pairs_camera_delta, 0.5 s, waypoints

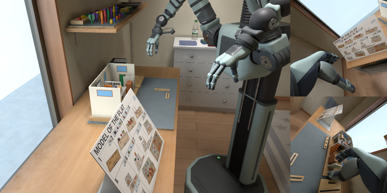R 50 -263 1450, -1 88 47, -61 37 -70, 40, tips 13 13 105, 20 66 105, 5 66 105, -9 34 55. L 237 -45 731, 1 89 46, 94 -17 30, 81, tips 13 10 103, 18 -89 104, 3 -89 105, -11 -90 102. Base. Camera 1458, -1 -89 -46

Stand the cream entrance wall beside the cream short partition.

R: position x=+7 y=-2 z=-1 rotation rx=-0.8 ry=+1.7 rz=-0.9 grip=+1 thumb thumb_x=+0 thumb_y=+0 thumb_z=+0 index index_x=+0 index_y=+0 index_z=+0 middle middle_x=+0 middle_y=+0 middle_z=+0 ring ring_x=+0 ring_y=+0 ring_z=+0 | L: position x=-1 y=+0 z=+0 | base forward=+0 left=+0 turn_left=+0.0
